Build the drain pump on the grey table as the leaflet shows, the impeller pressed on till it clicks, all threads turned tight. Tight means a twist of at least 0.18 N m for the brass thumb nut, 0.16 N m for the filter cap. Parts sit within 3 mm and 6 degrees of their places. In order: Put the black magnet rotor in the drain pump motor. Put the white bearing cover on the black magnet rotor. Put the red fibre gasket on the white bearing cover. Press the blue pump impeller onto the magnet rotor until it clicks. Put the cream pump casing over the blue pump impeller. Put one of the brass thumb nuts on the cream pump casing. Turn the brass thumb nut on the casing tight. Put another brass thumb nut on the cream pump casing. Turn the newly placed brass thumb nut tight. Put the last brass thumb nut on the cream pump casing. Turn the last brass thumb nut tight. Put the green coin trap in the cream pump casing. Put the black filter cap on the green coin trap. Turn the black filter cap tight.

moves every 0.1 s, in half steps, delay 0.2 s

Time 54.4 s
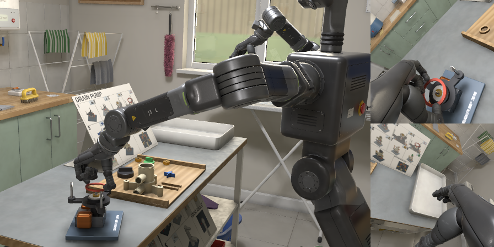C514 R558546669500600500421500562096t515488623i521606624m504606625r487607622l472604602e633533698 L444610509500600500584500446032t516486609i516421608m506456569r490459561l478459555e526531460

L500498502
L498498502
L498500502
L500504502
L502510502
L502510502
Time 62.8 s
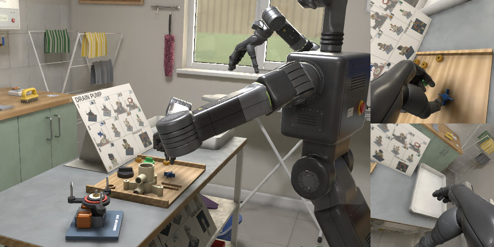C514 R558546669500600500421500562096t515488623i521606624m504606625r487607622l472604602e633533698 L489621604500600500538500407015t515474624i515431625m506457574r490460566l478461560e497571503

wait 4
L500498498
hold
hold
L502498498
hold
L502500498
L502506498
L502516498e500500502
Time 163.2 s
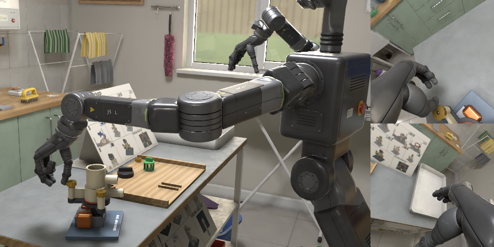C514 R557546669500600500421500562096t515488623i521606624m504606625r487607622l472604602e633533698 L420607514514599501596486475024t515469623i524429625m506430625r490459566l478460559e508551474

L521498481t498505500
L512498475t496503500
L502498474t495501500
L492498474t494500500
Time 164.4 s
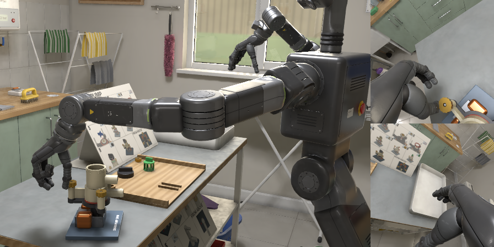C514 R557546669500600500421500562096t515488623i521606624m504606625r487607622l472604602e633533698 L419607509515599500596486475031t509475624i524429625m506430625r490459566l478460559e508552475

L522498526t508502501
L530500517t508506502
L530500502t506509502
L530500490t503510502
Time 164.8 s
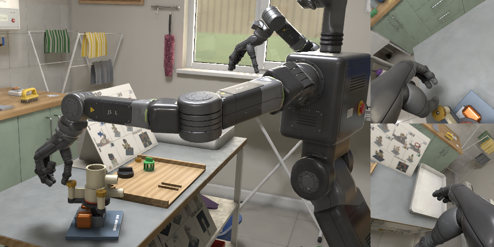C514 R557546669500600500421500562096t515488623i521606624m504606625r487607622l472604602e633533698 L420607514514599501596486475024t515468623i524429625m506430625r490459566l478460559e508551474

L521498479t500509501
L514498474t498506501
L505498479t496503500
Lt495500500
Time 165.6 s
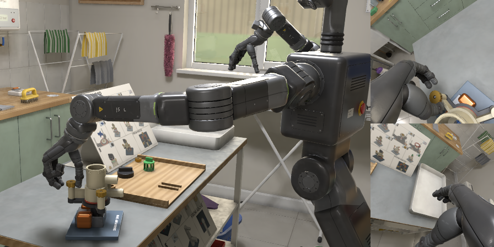C514 R558546669500600500421500562096t515488623i521606624m504606625r487607622l472604602e633533698 L425607510514599500596486475037t516482625i524429625m506430625r490459566l478460559e512546470

Lt499494500
L497498495t500494500
L490498486t500493499
L482498485
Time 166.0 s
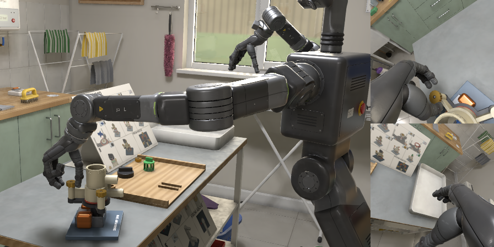C514 R558546669500600500421500562096t515488623i521606624m504606625r487607622l472604602e633533698 L426607510514599500596486475036t514481625i524429625m506430625r490459566l478460559e512546470

L475498488t499492499
L474498500t500491499
L476498513t501490499
L484498524t502494499
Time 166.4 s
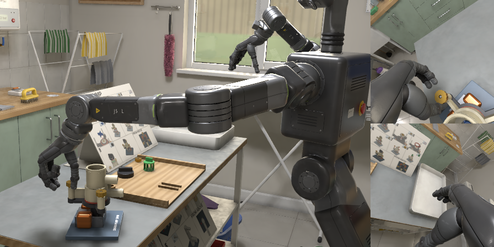C514 R558546669500600500421500562096t515488623i521606624m504606625r487607622l472604602e633533698 L422607506514599501596486476034t513479624i524429625m506430625r490459566l478460559e510549472

L491496531t504496499
L492496527t504500500
L487496520t505503501
L497498520t503505501
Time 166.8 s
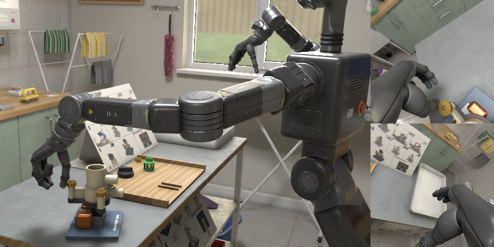C514 R558546669500600500421500562096t515488623i521606624m504606625r487607622l472604602e633533698 L418607510514599500596486475025t512469623i524429625m506430625r490459566l478460559e507553476

L520498531t500505501
L543498527
L555498508
L550494479t499501500
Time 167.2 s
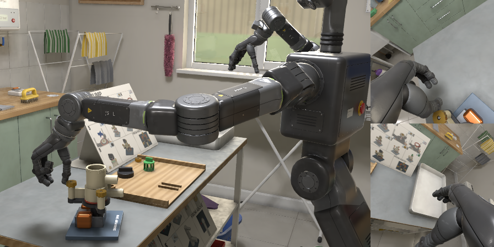C514 R558546669500600500421500562096t515488623i521606624m504606625r487607622l472604602e633533698 L419607516514599500596486475030t516475624i524429625m506430625r490459566l478460559e508553476

L535490459t499499500
L518488458t499495500i500504500m500505500
hold
Lt500495500i500504500m500505500
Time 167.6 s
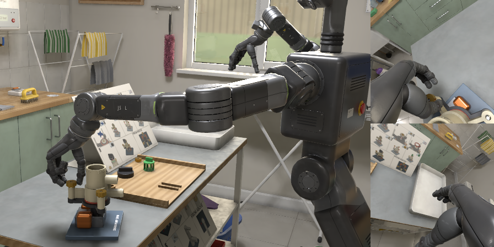C514 R558546669500600500421500562096t515488623i521606624m504606625r487607622l472604602e633533698 L428607511514599500596486476031t515476624i524429625m506430625r490459566l478460559e513543468

Lt500496500i500504500m500505500
Lt500501500i500504500m500505500
Li500504500m500499500
Li500504500
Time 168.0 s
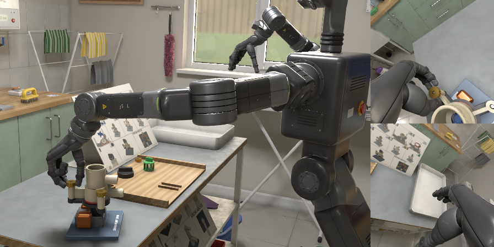C514 R558546669500600500421500562096t515488623i521606624m504606625r487607622l472604602e633533698 L428606509514599500596486475021t515471625i524435625m506436626r490459566l478460559e514543468

L502498500500502500500i500505500
Lt501491498i499502499m500505498
L502498500500506500500t502483496i498506498m500510497r500500497l501500498
L502496500504526501500t501486496i498505498m500508498
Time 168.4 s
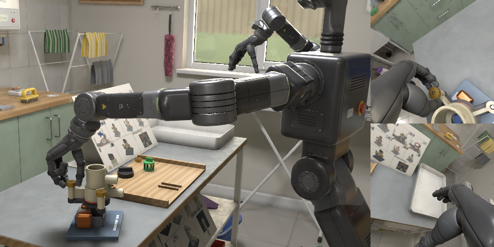C514 R558546669500600500421500562096t515488623i521606624m504606625r487607622l472604602e633533698 L428606509514599501596486475021t515473625i524438626m506434625r490459566l478460559e514543468

L502496500506546501500t501485496i499507498m500508498r500500497l501500497
L502496502508556501500t501482494i499508497m499509496r500500497
L502496502508558499500t500481494i499509497m499510496l500500498
L502496502508558499500r500500497l500500498
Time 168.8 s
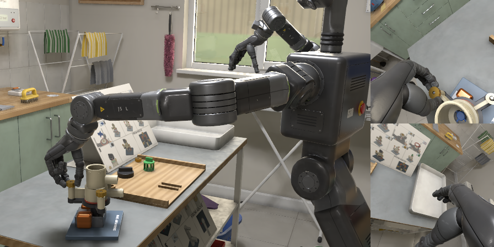C514 R558546669500600500421500562096t515488623i521606624m504606625r487607622l472604602e633533698 L428606509514599500586488450018t516470624i524438625m506437625r490459562l479460556e513544469

L502496500508558501500r500500497l500500498
L502496500508560501500t499480493l500499498
L502496502508554499500t498482494r500499497l500499498
L502496502506534499500t497482494l500499498
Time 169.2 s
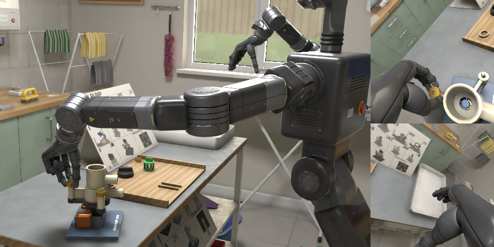C514 R558546669500600500421500562096t515488623i521606624m504606625r487607622l472604602e633533698 L428606509514599500563491423017t517470624i524438625m505437625r490460559l479460554e509552474

L504496503502514500500t496479493i498509497m500510496l500499498
Lt496476491i498510496m500511495r500499499
Lt496474490i498512496m500512495l500499499
Lt497475490i498511496
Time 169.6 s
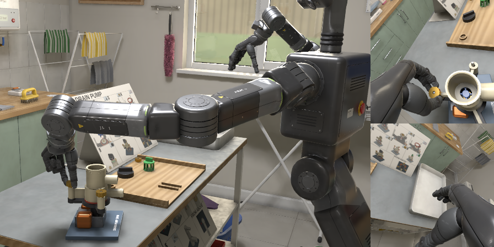C514 R558546669500600500421500562096t515488623i521606624m504606625r487607622l472604602e633533698 L428606509514599501546494412016t518469624i524439625m505438625r490459557l478459551e506555478

Lt498488497i499505499m500506498
L500498500t501500500i500499500m501500500r500501500l500501500
L500498500496476499500t500501500i500499500m500499500
L500498500490440500500t500501500i500498500m500498500
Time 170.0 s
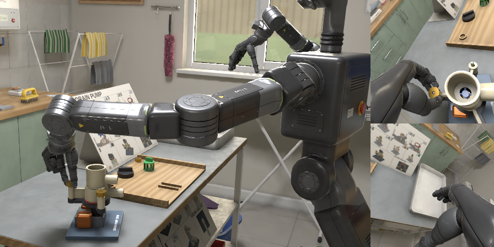C514 R558546669500600500421500562096t515488623i521606624m504606625r487607622l472604602e633533698 L428606509514599501547494412017t518470625i523438625m505437625r490458556l478458551e506555478

L502498500486416500500t499501500i500498500m499498500
L504496501488412500500t500502500i500497500m500497500
L504498503490414500500
L502498502490428500500t497498500m501504500r500501510l501502509
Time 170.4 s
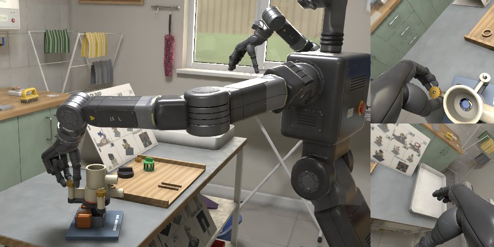C514 R558546669500600500421500562096t515488623i521606624m504606625r487607622l472604602e633533698 L428606509515599500583487445023t518473625i524435625m505435625r490459557l478459551e512546470

L500498502494458501500t497498500
Lm501505500
Lt500491497i500503499m500503498r499499501l500500501
Lt501480494i499508498m500507496r500500497l500500498
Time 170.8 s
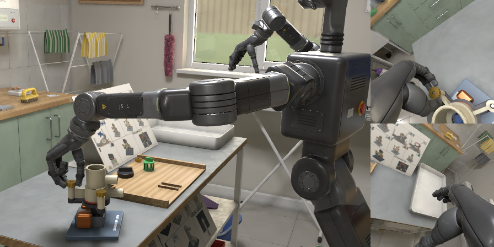C514 R558546669500600500421500562096t515488623i521606624m504606625r487607622l472604602e633533698 L428606509514599500596486475022t516473625i524434625m506437626r491460566l479461559e514543468

Lt502471489i498513496m499511494r500500497l501500497
Lm499512495r500500497
Lm499513495r500500497l501499497
Lr500500497
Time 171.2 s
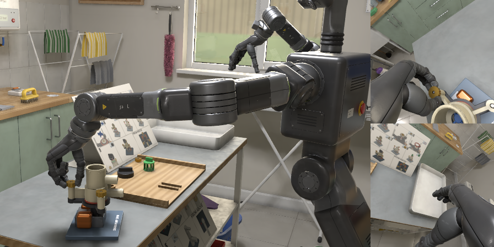C514 R558546669500600500421500562096t515488623i521606624m504606625r487607622l472604602e633533698 L428606509514599500596486475017t516469624i523437624m506437625r490460563l479461557e514543468

L500496500500502500500m500513494r500500497l500500498
L500496500504526501500r500500497l500500498
L500496500508554499500
L500496500512572500500r500499498l500499498
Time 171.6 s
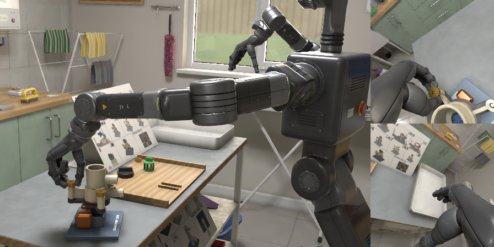C514 R558546669500600500421500562096t515488623i521606624m504606625r487607622l472604602e633533698 L428606509514599500594486469017t517469624i523437624m505437625r490460560l479461554e514543468

L500496502512578500500
L502494502512580502500t496476491m500510496r499499498l500499498e466548537
L502494502512578502500t494476491i499512496
L503494505508556501500t493475490i499513496m500510496r500499499l500499499
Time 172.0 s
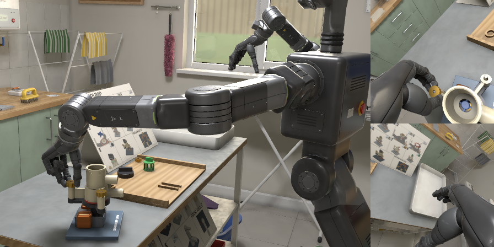C514 R558546669500600500421500562096t515488623i521606624m504606625r487607622l472604602e633533698 L428607509515599500566490426016t522468624i523436625m505439624r490459557l479459552e510550473

Lr500498499
Lt491475490
hold
hold
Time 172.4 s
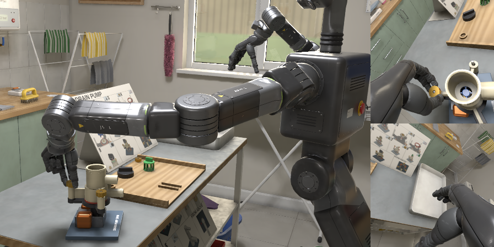C514 R557546669500600500421500562096t515488623i521606624m504606625r487607622l472604602e633533698 L428606509514599500547494412015t522468624i523436625m505439624r490457556l478458551e506555478

Lt495485496i500508498m501506498
L501494504500494500500t499497500i500501500m500501500
L502494502494464499500t500501500i500499500m500499500
L502496502490430499500t500500499i499498500m500498500
L504498503488414500500t500500499i500497500m500498500
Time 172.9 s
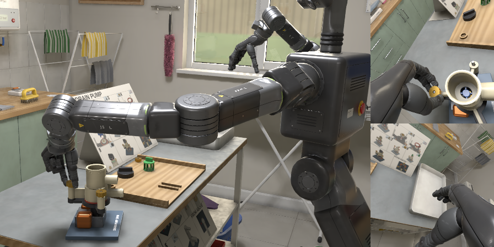C514 R558546669500600500421500562096t515488623i521606624m504606625r487607622l472604602e633533698 L428606509514599500550493414018t522470625i523436625m505439625r490457556l478458551e508553476

L504498503488412500500t500501499i500496500m500498499
L502498502488416500500t493501500i501499500m501499500r500502505l500502504
L500498502492440501500i501503500m501499500r500503510l501503509
L500498502498470502500t495502501i501503501m501499501r500502509l501502508
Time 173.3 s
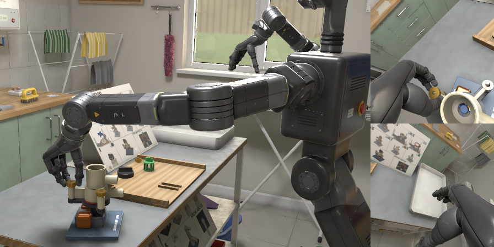C514 R558546669500600500421500562096t515488623i521606624m504606625r487607622l472604602e633533698 L428606509515599500589487456023t522472624i523433625m505435625r490457556l478459551e513544469

Li500503500
L502496500500500500500i500504500
Li500505500
Lt500497499i500501500m500501499
